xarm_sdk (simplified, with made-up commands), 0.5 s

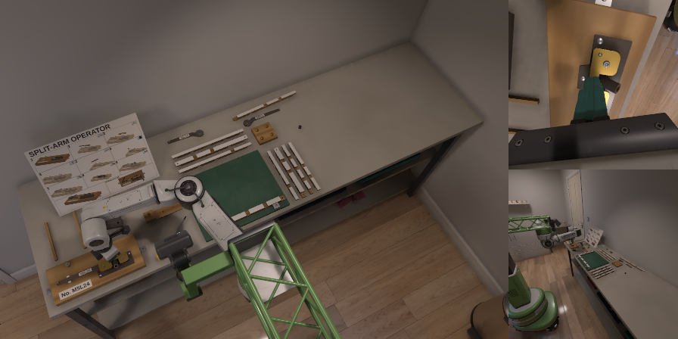R 707 404 918, 0 0 -100, -94 -35 0, 0. Base. Camera 33 221 2460, 44 -25 -86, -45 -89 4
arm.set_servo_cartesian([707.4, 404.2, 918.0, 179.9, 0.0, -69.6])
arm.set_gripper_position(0)
base.move(0.0, 0.0, 0.0)

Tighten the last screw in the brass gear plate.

arm.set_servo_cartesian([707.2, 404.3, 920.1, 179.9, 0.0, -6.6])
base.move(-0.1, -0.1, 0.0)
